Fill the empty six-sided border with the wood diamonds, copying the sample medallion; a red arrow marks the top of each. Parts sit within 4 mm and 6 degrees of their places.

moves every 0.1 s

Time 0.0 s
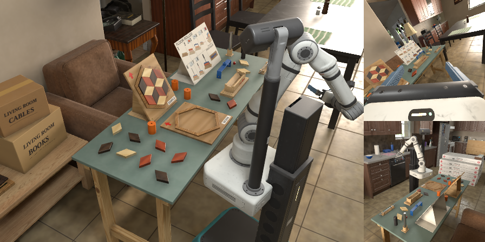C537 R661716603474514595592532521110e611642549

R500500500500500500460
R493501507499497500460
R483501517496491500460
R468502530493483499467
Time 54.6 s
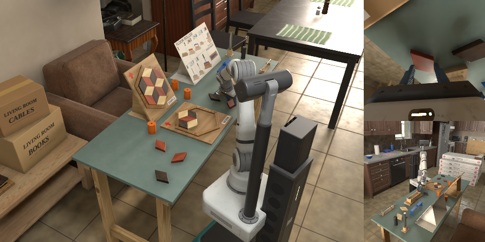C537 R574793690530591528433499574050e569691595

R495477498500495500500
R490474496500490500500
R481477494500482500500
R473485492500475500500
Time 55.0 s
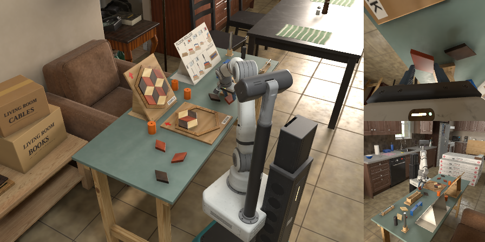C537 R569784688525591533421500561050e569688588

R469492491500471500500
R469495490500470501500
R469497490500470501500
R469497489500470501500
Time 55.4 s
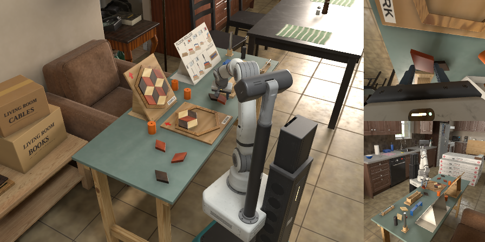C537 R556782684509591541403499524050e569685580

R468498489500470500500
R469499489500470500500
R469499489500470500500
R469499488500470500500
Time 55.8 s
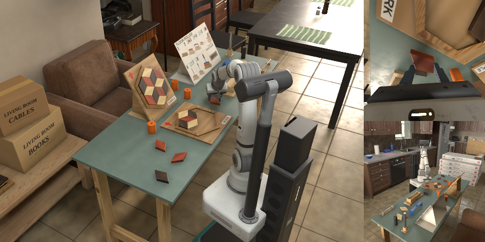C537 R544781679492591541402500482050e569684576

R468500488500470500500
R469500488499469500500
R469500488499469501500
R469501488500470501500
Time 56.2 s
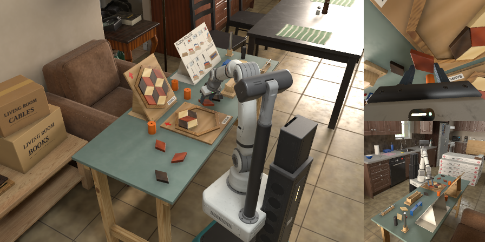C537 R531781674476591534417499443050e568684575

R469502487500470500500
R470503487500470500500
R475504490500475500500
R482505492500481501500
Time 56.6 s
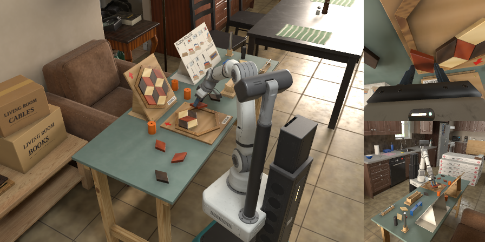C537 R520783669465591523444500417050e567685578

R489507495500489501500
R495508497500494500500
R499506499
hold
